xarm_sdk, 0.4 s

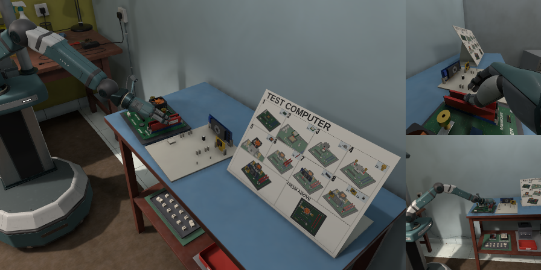R 696 494 70, 18 71 -68, 98 -9 17, 16, tips 16 32 124, 21 63 125, 4 63 125. Base. Camera 1598 3 735, -65 48 -59, 60 80 0
arm.set_servo_cartesian([696.5, 494.3, 70.1, 165.9, -45.8, 95.2])
arm.set_gripper_position(143)
arm.move_thumb(15.6, 31.7, 124.5)
arm.move_index(20.8, 62.6, 125.3)
arm.move_middle(4.5, 63.2, 125.2)
base.move(0.0, 0.0, 0.0)

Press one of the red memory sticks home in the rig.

arm.set_servo_cartesian([697.5, 493.6, 89.4, 165.8, -45.7, 95.4])
arm.set_gripper_position(299)
arm.move_thumb(15.0, 22.3, 124.6)
arm.move_index(20.8, 70.0, 125.3)
arm.move_middle(4.5, 70.2, 125.2)
